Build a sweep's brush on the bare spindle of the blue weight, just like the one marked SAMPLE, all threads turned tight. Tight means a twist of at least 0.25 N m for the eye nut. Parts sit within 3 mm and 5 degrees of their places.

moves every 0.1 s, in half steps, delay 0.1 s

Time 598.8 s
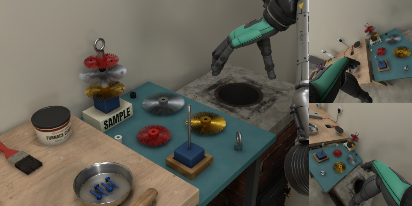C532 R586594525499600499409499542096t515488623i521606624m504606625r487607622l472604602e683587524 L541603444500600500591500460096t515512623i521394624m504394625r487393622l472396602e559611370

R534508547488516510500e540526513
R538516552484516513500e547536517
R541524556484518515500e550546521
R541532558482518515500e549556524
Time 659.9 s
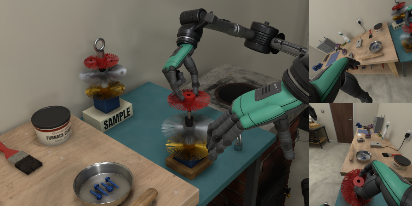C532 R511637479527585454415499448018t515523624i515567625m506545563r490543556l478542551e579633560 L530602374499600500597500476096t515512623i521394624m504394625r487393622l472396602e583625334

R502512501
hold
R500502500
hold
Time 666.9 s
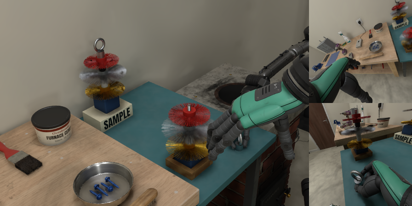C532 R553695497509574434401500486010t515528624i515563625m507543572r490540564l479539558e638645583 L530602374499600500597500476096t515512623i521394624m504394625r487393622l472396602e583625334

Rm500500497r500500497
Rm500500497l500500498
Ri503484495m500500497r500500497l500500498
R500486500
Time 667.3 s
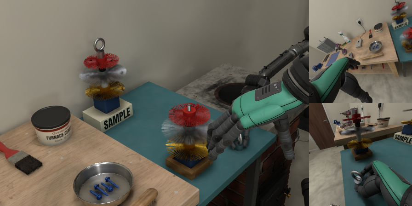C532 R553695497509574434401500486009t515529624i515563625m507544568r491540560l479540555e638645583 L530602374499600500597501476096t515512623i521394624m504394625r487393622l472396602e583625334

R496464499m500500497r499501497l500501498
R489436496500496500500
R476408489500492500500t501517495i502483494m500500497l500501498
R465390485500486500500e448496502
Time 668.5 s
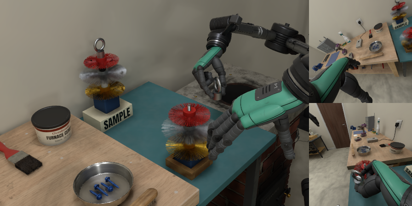C532 R530640487528574439409500459010t515529624i515563625m507545563r490543556l478542551e602641576 L530602374499600500597501476096t515512623i521394624m504394625r487393622l472396602e583626335

R414482462500494500500e419488442
R431506473499496502500e444498456
R451520482
R473522492
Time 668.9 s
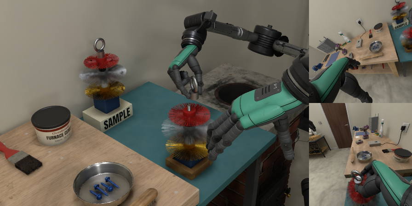C532 R515637481531574440411500455010t516529624i515563625m507545563r490543556l478542551e584638565 L530602374499600500597501476096t515512623i521394624m504394625r487393622l472396602e583625334

R491512497
hold
hold
hold
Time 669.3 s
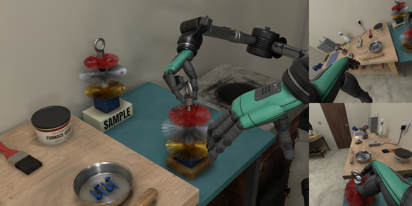C532 R511640479530574440411500455010t516529624i515563625m507545563r490543556l478542551e582639563 L530602374499600500597501476096t515512623i521394624m504394625r487393622l472396602e583625334

R500502500
R500504500
R502508501
R502510501
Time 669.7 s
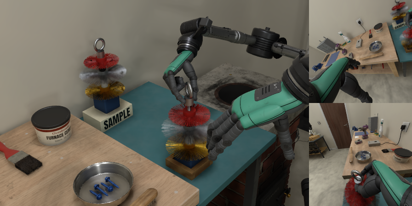C532 R511640479530574440410500455010t516529624i515563625m507545563r490543556l478542551e582639563 L530603374499600500597500476096t515512623i521394624m504394625r487393622l472396602e583625334

R502510501
R500510500
R500510500
R500510500
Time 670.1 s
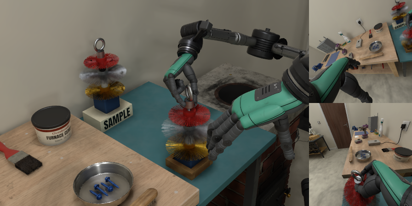C532 R511643480530574440410500456010t516529624i515563625m507545563r490543556l478542551e583640564 L530602374499600500597500476096t515512623i521394624m504394625r487393622l472396602e583625334

R502508501
hold
R500498500
hold
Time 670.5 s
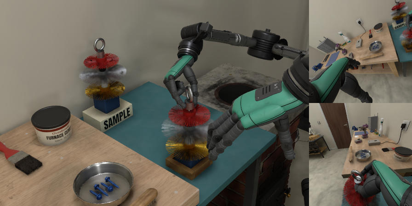C532 R511644480529574440410499456010t516529624i515563625m507545563r490543556l478542551e583641564 L530602374499600500597501476096t515512623i521394624m504394625r487393622l472396602e583625334

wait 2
R500500500
hold
Rt500517495i502484495
Rt500508498i501492498
Rt500499500i500501500
hold
Rt500499500i500501500
Rt500498500i500502500
Rt500497500i500503500
Rt500493500i500508500m500499505r500499502l500500502
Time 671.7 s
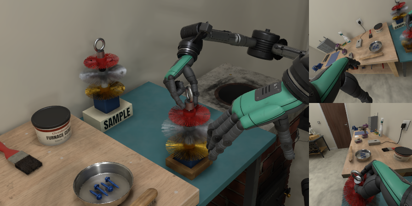C532 R511644480530574440410500456014t516526624i515565625m507545563r490543556l478542551e583641564 L530602374499600500597500476096t515512623i521394624m504394625r487393622l472396602e583625334

Rt500495500m500499506r500498506l501498505
Rm500500506r500498504l500499503
Rm499500506r500497504l501498505
R496494511m499500505r500498504
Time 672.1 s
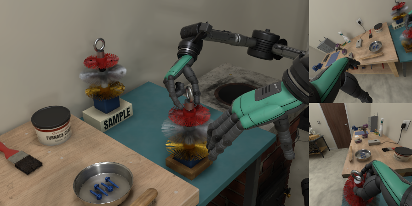C532 R511644480530574440410500456022t516521624i515572625m507544568r490541560l478540554e583641564 L530602374499600500597501476096t515512623i521394624m504394625r487393622l472396602e583625334

R487488529t500501500m500500504r500500505l501499504
R479470539504494500500t500505500i500495500
R478448537508484501500
R484432522516466504500t500501500i500498500
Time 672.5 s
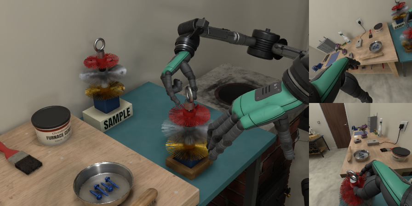C532 R509641485530575441411500454021t516522624i515572625m506544574r490540565l479539559e582640563 L530602374499600500597501476096t515512623i521394624m504394625r487393622l472396602e583626334

R493430502522446510500t500505499i501495499
R501442485526430516500t500501500i500499500
R506462479528420521500t500504499i500495499
R509480476530416522500t500509498i501490498m500500497r500500497l500500498
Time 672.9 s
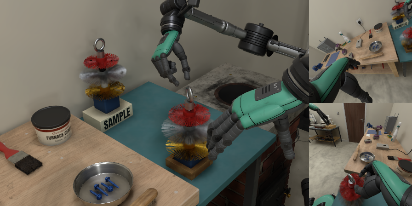C532 R507628487542584464432503427014t516526624i516567625m507544574r490540566l479539560e571629548 L530602374499600500597501476096t515512623i521394624m504394625r487393622l472396602e583625334

R512488474530414524500t499498500i499501500m500500501r500500501l500500501
R510492478523432519500t500502500i500498500m499500500r499500500l500500499
R507494488515458512500t499495501i499506501m499500502r500500502l500500501
R504498495509478505500t500497501m500500501e504474461 Le500502500
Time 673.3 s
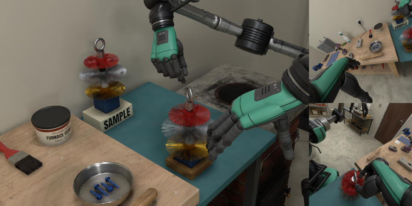C532 R509626484538592501476511403009t515529623i516563624m507544573r490540565l479539559e564616523 L530603374499600500597500476096t515512623i521394624m504394625r487393622l472396602e583625334

R503500497507484505500
R503500497505486504500e508476479
R504500495505484504500e509474476
R503498497505486504500
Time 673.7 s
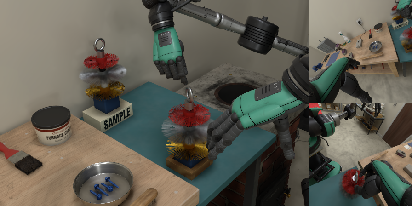C532 R510626483532594514494517402015t515526624i515567625m506544575r490540566l479539560e565611516 L530602374499600500597500476096t515512623i521394624m504394625r487393622l472396602e583626334

R504502495505484504500e507480469
R503500497505486504500e509476465
R501494503504488506500
R501492503502492505500
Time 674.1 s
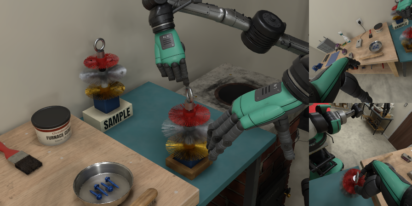C532 R510626482528594520504520402015t515526624i515567625m506544575r490540566l479539560e567607510 L530603374500600500597500476096t515512623i521394624m504394625r487393622l472396602e583626334

R506498500503488503500
R504500500501490503500
R502500501
hold
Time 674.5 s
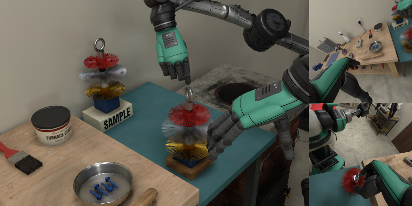C532 R511625483523594524511522403015t515526624i515567625m506544575r490540566l479539560e568605508 L530602374499600500597501476096t515512623i521394624m504394625r487393622l472396602e583626335

hold
R503500499500494500500
R505502498500484504500e507488494
R505502498500486504500
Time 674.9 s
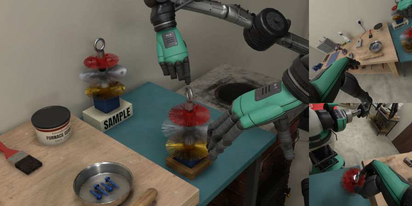C532 R510625483523594524511522403015t515526624i515567625m506544575r490540566l479539560e568606508 L530602374499600500597501476096t515512623i521394624m504394625r487393622l472396602e583626335

R504498501499494502500
hold
hold
hold
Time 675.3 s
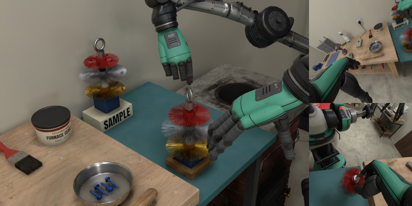C532 R511625483519595525518522404015t515526624i515567625m506544575r490540566l479539560e569604508 L530602374499600500597501476096t515512623i521394624m504394625r487393622l472396602e583626335

R499506497506530500500e514480543
R499510497510560502500
R501510498512578502500e533466591
R501514496514592503500e531480588
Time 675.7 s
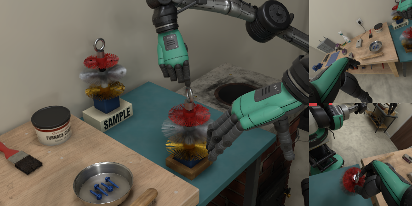C532 R511626482523594525506525403015t515526624i515567625m506544575r490540566l479539560e571600516 L530603374499600500597501476096t515512623i521394624m504394625r487393622l472396602e583625334

R498518495518606504500e529492583
R498522495519612505500i499502501e531488567
R500514496518612504500e537470537
R502514494518610504500e540458508
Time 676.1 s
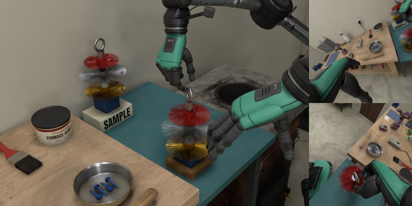C532 R511630481537592514437536431015t515525624i515568625m506544575r490540566l479539560e577597531 L530603374500600500597500476096t515512623i521394624m504394625r487393622l472396602e583626335

R504516495518612504500i500499500e530464494
R502516494518612504500e513482488
R502512494516590504500e493504491
R500498494510508502500e478524502
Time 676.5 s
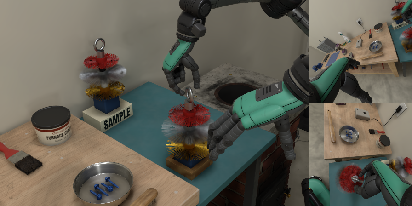C532 R512633479538592495408539501015t515525624i515568626m507544575r490540566l479539560e583590532 L531602374499600500597501476096t515512623i521394624m504394625r487393622l472396602e583626334

R499480491504426501500
R501472492500384500500
R505476493501376498500e475530497
R505482493501374498500e474530488
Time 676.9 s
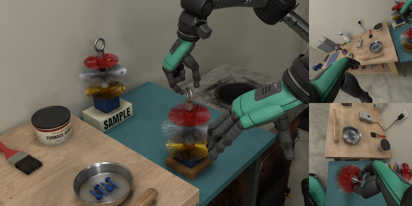C532 R512630478536593510410537476015t515525624i515568626m507544575r490540566l479539560e578596533 L530602374499600500597501476096t515512623i521394624m504394625r487393622l472396602e583625334

R507488492500374500500e473526481
R508494495500374500500e480522480
R510496497500374500500e480518473
R509500499501374498500e478520466
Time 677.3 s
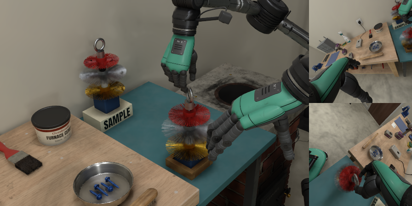C532 R512627478515593534463538415015t515525624i515568626m507544575r490540566l479539560e574601530 L530603374499600500597500476096t515512623i521394624m504394625r487393622l472396602e583626335

R508500501501374498500e481520465
R508502503501374498500e483514464
R507508505500376500500e487510472
R506534507500376500500e491510490
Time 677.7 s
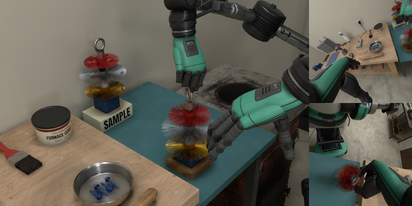C532 R513628478482593533544537418015t515525624i515568626m507544575r490540566l479539560e570605523 L530602374499600500597501476096t515512623i521394624m504394625r487393622l472396602e583626334

R504554506501398498500e490520505
R499542502501484498500
R497520497500572500500
R496502494499616502500
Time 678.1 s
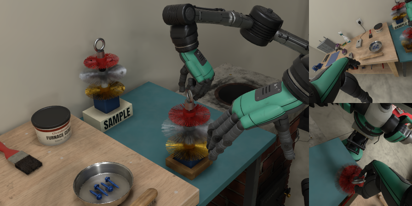C532 R513636478467593518582537456015t515525624i515568626m507544575r490540566l479539560e568608523 L530603374499600500597500476096t515512623i521394624m504394625r487393622l472396602e583626335

R493500495499624502500e515486529
R492500497499626502500e519478530
R492500499499626502500e522476532
R491500501497626501500t501501500e525476531
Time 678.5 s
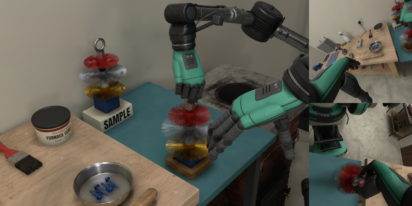C532 R512636478492592537521538410016t515525624i515568626m507544575r490540566l479539560e570606529 L530602374499600500597501476096t515512623i521394624m504394625r487393622l472396602e583626335

R492500504497626501500e527470525
R492500504499626502500t501502500i500500499
R493498506499626502500e531462509
R495500507499626502500e532460501
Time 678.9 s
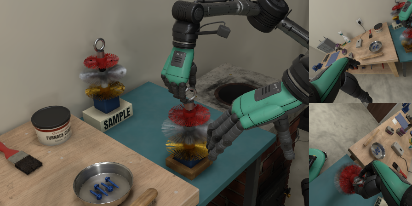C532 R512636478524593530442538428016t514525624i515568626m507544575r490540566l479539560e576600533 L530602374499600500597501476096t515512623i521394624m504394625r487393622l472396602e583626335

R497498508499626502500e531458492
R499498508499624502500t501505499i500498500m500500499r500500499e526460482
R501500509500624500500t502509498i501493499m500500497r500500497l500500498e510482484
R504500508500626500500t501506499i500496500l501500497e497498486
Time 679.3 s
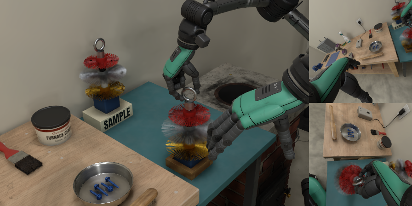C532 R512636478537593500407537499015t514525624i515569625m507544574r490540566l479539560e582592532 L530602374499600500597501476096t515512623i521394624m504394625r487393622l472396602e583625334

R502498505500604500500m500500497r500500497
R500490500502518501500t501503500i500498500m500500497r500500497l501500497
R498482493500428500500m500500497
R496476492501382498500i500498499r500501498l500501499e487524519
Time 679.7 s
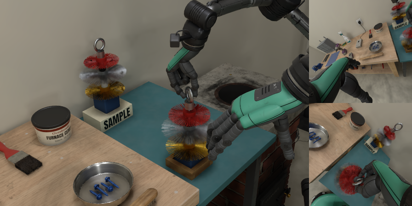C532 R512636479530593477426538555011t514529624i516566625m507544571r490540563l479539557e581592530 L530603374499600500597500476096t515512623i521394624m504394625r487393622l472396602e583626335

R498474493501376498500t500495500i499503500m500499504r499501504l499501503e485524512
R501472492500376500500t500494501m500500506e482524504
R503476491500374500500e477528498
R507482492500374500500r500500502e474528490
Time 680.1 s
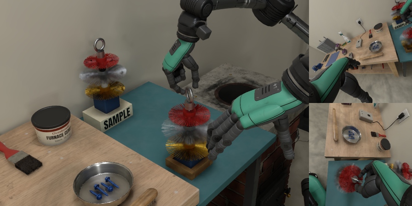C532 R512630478536593510411538476012t515528624i515566625m507543573r490541564l478540558e578597533 L530603374499600500597500476096t515512623i521394624m504394625r487393622l472396602e583626335

R508488495501374498500l501499501e478524484
R508494496501374498500r500499501e477524476
R508496496500374500500
R509500499500374500500e481520472
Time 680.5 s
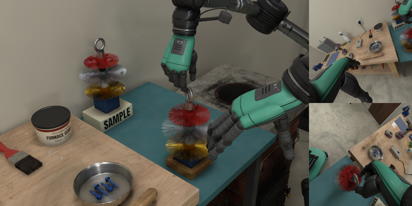C532 R512628478519593533454538420015t515525625i515567625m507544575r490541566l478540559e573602529 L530602374499600500597501476096t515512623i521394624m504394625r487393622l472396602e583625334

R508500501501374498500e483516464
R508500503501376498500e484514462
R507508505501376498500e493508472
R506534507500374500500e495502490
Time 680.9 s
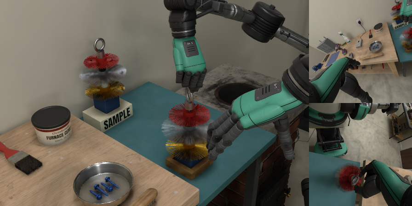C532 R513628478486593535534537414015t515525625i515568625m507544575r490540566l479539559e569606523 L530602374499600500597501476096t515512623i521394624m504394625r487393622l472396602e583626334

R506552507500386500500e498502506
R502542505501430498500e501506509
R501516503501474498500
hold
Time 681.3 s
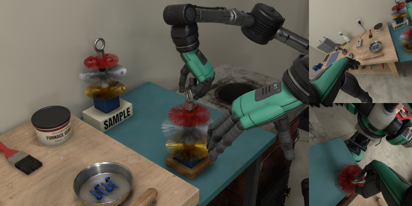C532 R513636478465593512587538469015t515525625i515568625m507544575r490540566l479539559e569606523 L530603374499600500597500476096t515512623i521394624m504394625r487393622l472396602e583626335

R501498498500500500500
hold
R500500500500512500500
R499502497500554500500
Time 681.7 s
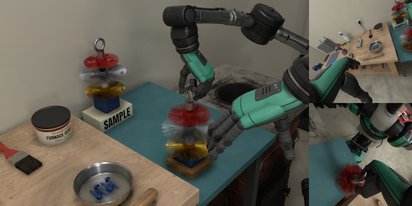C532 R513636478465593512588537471015t515525625i515568625m507544575r490540566l479539559e569606522 L530602374499600500597501476096t515512623i521394624m504394625r487393622l472396602e583626334

R497504497499598502500e508492520
R493502495499622502500
R493500495499626502500e516484527
R492500497499626502500e519478528
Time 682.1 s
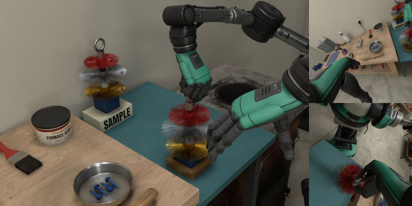C532 R513636478477593530558538427016t515525625i515568625m507544575r490540566l479539559e570605525 L530603374499600500597500476096t515512623i521394624m504394625r487393622l472396602e583626335

R492500499499626502500e526472529
R491498501499626502500t501501499e529470526
R492500504499624502500t501502499i500499500e530470522
R494500504499624502500
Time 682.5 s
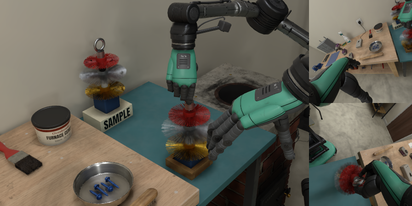C532 R512636478509592537479538410016t514525625i515568625m507544575r490540566l479539559e574600530 L530602374499600500597501476096t515512623i521394624m504394625r487393622l472396602e583626334

R493498506499626502500e535460504
R495498507499626502500
R497498508499626502500e524470494
R499500508499626502500t502502500e509490499
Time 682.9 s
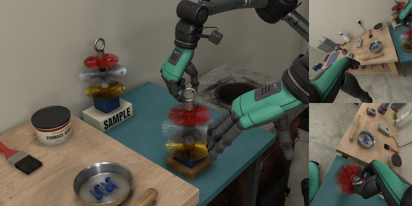C532 R512636478534593517417538460016t514525624i515568625m507544575r490540566l479539559e581593532 L530602374499600500597501476096t515512623i521394624m504394625r487393622l472396602e583625334

R502500507499626502500e496504499
R502500507499626502500i500498500e493504491
R502498505500602500500
R501490498500516500500
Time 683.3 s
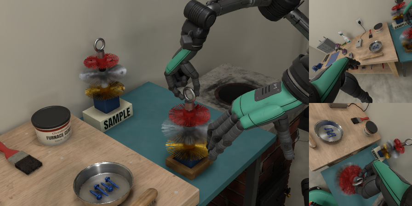C532 R512637479533593483416537540015t514525624i515568625m507544575r490540566l479539559e581592531 L530603374500600500597500476096t515512623i521394624m504394625r487393622l472396602e583626335

R498482493501428498500
R496476492501384498500t502502500e486522516
R499474491501376498500t501500500i500501500e486522510
R503472491500374500500t499499500e482524504
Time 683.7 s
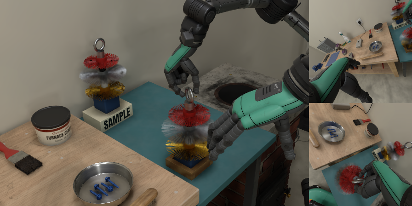C532 R512633478537593493409538516013t516527624i515567625m507544575r490540566l479539559e580594532 L530602374499600500597501476096t515512623i521394624m504394625r487393622l472396602e583626334

R505476491500374500500e477528498
R505482493500374500500e476528491
R506488496501374498500e475524480
R508494496501374498500e475522474
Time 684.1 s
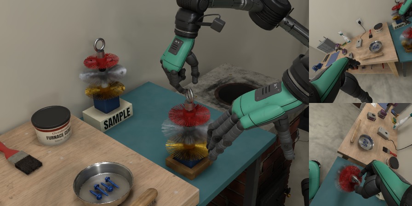C532 R512629478531593521424537447014t515526624i515568625m507544575r490540566l479539559e575600532 L530603374499600500597501476096t515512623i521394624m504394625r487393622l472396602e583626335

R510498497500376500500
R509500499500376500500e479520471
R508500501501374498500e483516464
R509500503501374498500e484510462
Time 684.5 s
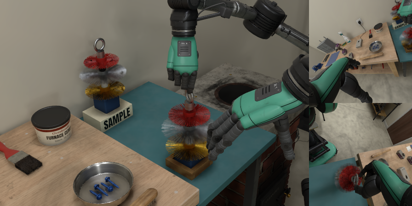C532 R512628478503593537493537408015t515526624i515568625m507544575r490540566l479539559e571604527 L530603374499600500597501476096t515512623i521394624m504394625r487393622l472396602e583626334

R507510505501374498500e491508471
R506534507500374500500e495506492
R504554506500398500500e497506508
R499544504500484500500e501502515
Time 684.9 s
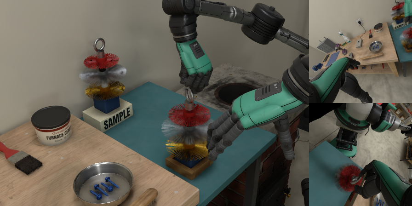C532 R513630478469593522575538445015t515526624i515568625m507544575r490540566l479539559e569606522 L530602374499600500597501476096t515512623i521394624m504394625r487393622l472396602e583625334

R496518499500572500500e508494520
R495504496500618500500e511490523
R494500493500626500500
R493500495499626502500
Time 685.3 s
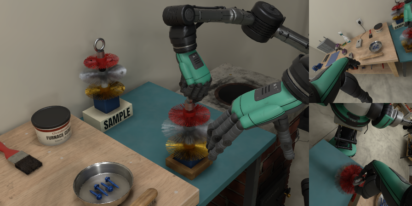C532 R513636478477593530558538428015t514525624i515568625m507544575r490540566l479539559e570605526 L530602374499600500597501476096t515512623i521394624m504394625r487393622l472396602e583626335

R492500497499626502500i499499500
R491498501499626502500e526476529
R492498504499624502500e530466522
R494498504499624502500
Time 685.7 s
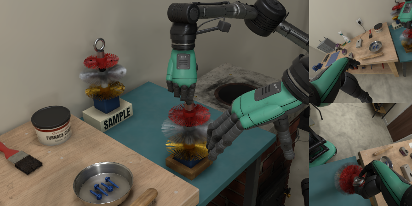C532 R512637478509592537479538410016t514525624i515568626m507544575r490540566l479539559e573602531 L530602374499600500597500476096t515512623i521394624m504394625r487393622l472396602e583626334

R493500506499626502500t502502500e534460506
R495500507499626502500i500498499e537458499
R497500508499626502500e529464491
R499498508499626502500t502502500e516478491
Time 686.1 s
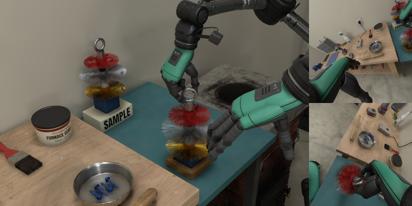C532 R512637478534592517417538459016t515525624i515568626m507544575r490540566l479539559e580594532 L530603374500600500597500476096t515512623i521394624m504394625r487393622l472396602e583626334

R500498506499626502500e503494492
R502498507501626503500t502502500e496500488
R502500505502614501500
R501500503500570500500t502503500
